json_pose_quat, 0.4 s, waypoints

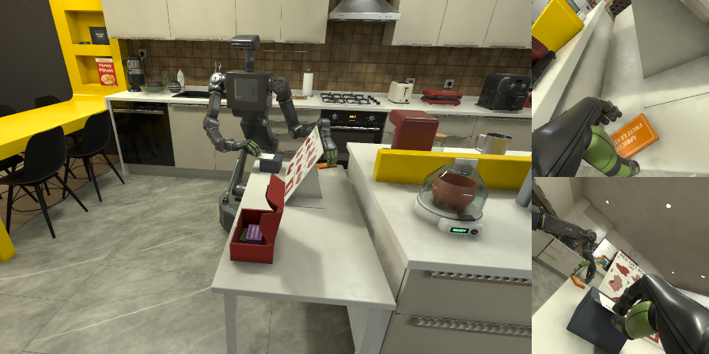R 447 199 822, -5 77 -63, -4 63 78, 2, tips 15 37 124, 20 53 125, 4 55 125, -12 53 122, -27 50 109. L 311 575 777, 0 -1 -100, -83 -55 1, 78, tips 15 0 124, 21 -94 125, 4 -93 125, -13 -94 122, -27 -95 107. Base. Camera 1888 654 1394, -87 -24 -43, -28 96 2
{"right": {"position": [0.447, 0.199, 0.822], "rotation": [0.015, 0.029, -0.903, -0.429], "gripper": 0.002, "thumb": [0.015, 0.037, 0.124], "index": [0.020, 0.053, 0.125], "middle": [0.004, 0.055, 0.125], "ring": [-0.012, 0.053, 0.122], "little": [-0.027, 0.050, 0.109]}, "left": {"position": [0.311, 0.575, 0.777], "rotation": [0.006, 0.881, -0.472, 0.004], "gripper": 0.078, "thumb": [0.015, 0.000, 0.124], "index": [0.021, -0.094, 0.125], "middle": [0.004, -0.093, 0.125], "ring": [-0.013, -0.094, 0.122], "little": [-0.027, -0.095, 0.107]}, "base": [0.000, 0.000, 0.000]}

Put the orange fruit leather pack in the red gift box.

{"right": {"position": [0.447, 0.198, 0.822], "rotation": [0.016, 0.029, -0.903, -0.428], "gripper": 0.000, "thumb": [0.014, 0.042, 0.122], "index": [0.021, 0.050, 0.124], "middle": [0.004, 0.052, 0.124], "ring": [-0.012, 0.052, 0.122], "little": [-0.027, 0.051, 0.109]}, "left": {"position": [0.311, 0.574, 0.755], "rotation": [0.007, 0.883, -0.469, 0.004], "index": [0.021, -0.093, 0.126], "little": [-0.027, -0.096, 0.107]}}
